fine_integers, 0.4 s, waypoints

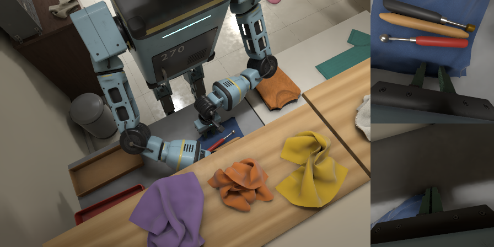R 576 -92 24, 43 -1 -90, 0 -100 1, 2. L 321 -15 15, 24 0 -97, -1 -100 0, 30. Base. Camera 610 -234 1045, -35 13 -93, 47 88 -6
57626,-9245,2430,30570,-38,6838,248,32052,-1548,1522,31155,-106,3825,2956,0,0,0

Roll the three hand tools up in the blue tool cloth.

57492,-9951,2195,30558,-45,6972,360,32022,-1450,1124,31194,-112,3783,2958,11,-1,0
